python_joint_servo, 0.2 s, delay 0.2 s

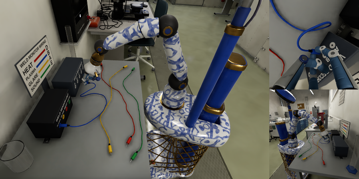R joints -34 17 -20 103 9 36 -6, 580 155 67, 39 11 -92, 88 24 40, 19, tips 0 28 102, 12 4 147, -12 3 147. Torso joints 500. Base. Camera 131 776 650, 19 -74 -65, -95 -30 7
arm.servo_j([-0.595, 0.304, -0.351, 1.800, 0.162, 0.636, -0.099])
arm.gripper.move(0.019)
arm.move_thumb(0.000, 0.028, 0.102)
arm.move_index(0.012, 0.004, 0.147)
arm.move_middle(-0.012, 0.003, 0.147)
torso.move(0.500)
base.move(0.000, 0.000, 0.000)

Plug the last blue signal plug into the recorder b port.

arm.servo_j([-0.532, 0.323, -0.302, 1.786, 0.216, 0.627, -0.233])
arm.gripper.move(0.004)
arm.move_index(-0.001, 0.001, 0.141)
arm.move_middle(0.000, 0.002, 0.141)
